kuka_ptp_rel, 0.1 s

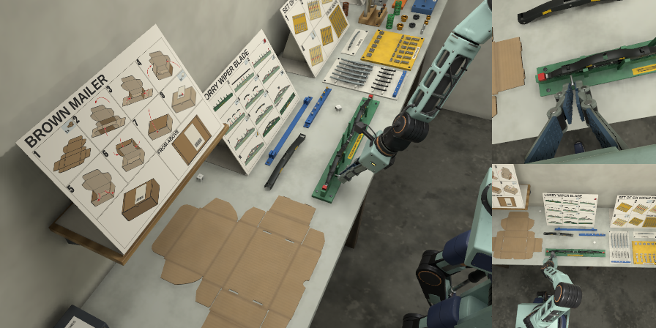R joints 55 38 51 144 -138 28 116, 453 -34 906, 51 2 -86, 3 -100 0, 7. Torso joints 401. Base. Camera 257 858 1926, 35 -58 -73, -89 -45 -7

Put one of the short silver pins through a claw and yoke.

PTP_REL {A1 -0.19, A2 0.01, A3 -0.13, A4 -0.27, A5 0.22, A6 -0.16, A7 -0.18}
GRIP(0.0)
